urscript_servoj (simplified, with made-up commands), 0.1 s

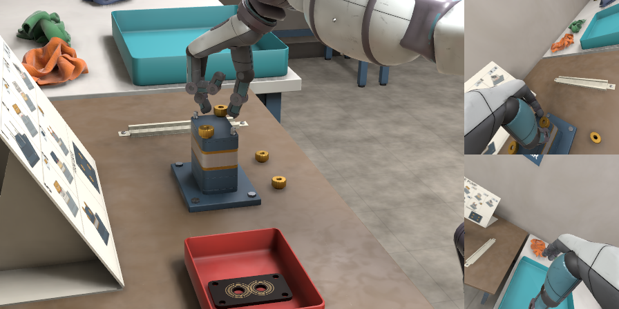R joints 29 106 -4 127 85 -58 42, 545 -429 445, 0 0 -100, 100 0 0, 119, tips 21 -14 152, 30 130 154, 6 130 155. L joints 70 47 -66 109 48 -62 32, 693 119 134, -1 0 -100, -88 48 1, 15, tips 21 -33 153, 23 -83 155, 9 -54 92. Torso joints 523. Camera 837 1342 585, -12 -91 -40, -99 13 1
right: servoj([0.5139, 1.8506, -0.0655, 2.2174, 1.4771, -1.0183, 0.7263])
right: rq_move(0)
right: set_thumb([0.021, -0.014, 0.152])
right: set_index([0.030, 0.130, 0.154])
right: set_middle([0.006, 0.130, 0.155])
left: servoj([1.2285, 0.8244, -1.1529, 1.9064, 0.8433, -1.0754, 0.5509])
left: rq_move(222)
left: set_thumb([0.021, -0.033, 0.153])
left: set_index([0.023, -0.083, 0.155])
left: set_middle([0.009, -0.054, 0.092])
set_torso([0.523])

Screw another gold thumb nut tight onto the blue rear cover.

right: servoj([0.5130, 1.8507, -0.0652, 2.2169, 1.4766, -1.0182, 0.7260])
left: servoj([1.1863, 0.7768, -1.1221, 1.9557, 0.6195, -1.2773, 0.9132])
left: set_index([0.023, -0.082, 0.155])
left: set_middle([0.009, -0.054, 0.093])
